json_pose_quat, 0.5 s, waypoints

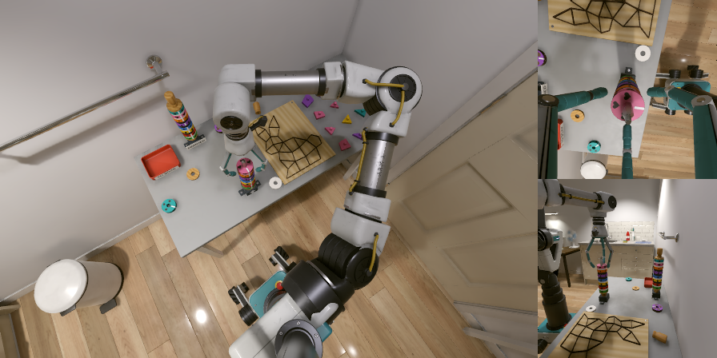R 464 -197 984, -1 0 -100, -87 50 0, 73, tips 0 -43 199, 37 21 199, -37 21 200. Camera 162 -44 1721, 27 -23 -93, -64 -77 0
{"arm": {"position": [0.464, -0.197, 0.984], "rotation": [0.004, 0.499, -0.866, 0.000], "gripper": 0.073, "thumb": [0.000, -0.043, 0.199], "index": [0.037, 0.021, 0.199], "middle": [-0.037, 0.021, 0.200]}}

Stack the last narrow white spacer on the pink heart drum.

{"arm": {"position": [0.461, -0.203, 1.031], "rotation": [-0.004, 0.499, -0.866, -0.008], "gripper": 0.074, "index": [0.036, 0.021, 0.199]}}
